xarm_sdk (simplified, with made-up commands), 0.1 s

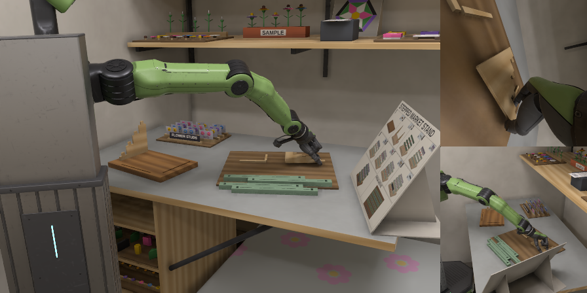R 278 -837 25, -21 -58 -79, 96 -29 -5, 18, tips 15 24 124, 15 70 125, 6 43 66, -10 41 58. Base. Camera -1161 -301 559, 95 -11 -30, -13 -99 -3
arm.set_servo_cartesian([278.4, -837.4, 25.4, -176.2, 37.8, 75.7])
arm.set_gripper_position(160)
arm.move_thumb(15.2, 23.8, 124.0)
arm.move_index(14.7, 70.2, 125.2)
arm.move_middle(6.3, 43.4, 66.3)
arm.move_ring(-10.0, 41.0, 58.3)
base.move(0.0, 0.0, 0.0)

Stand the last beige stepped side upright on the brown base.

arm.set_servo_cartesian([278.6, -838.1, 44.1, -176.2, 37.9, 75.8])
arm.set_gripper_position(27)
arm.move_thumb(15.2, 30.8, 123.0)
arm.move_index(15.7, 62.2, 124.2)
arm.move_middle(6.3, 43.4, 64.2)
arm.move_ring(-9.9, 42.0, 56.3)
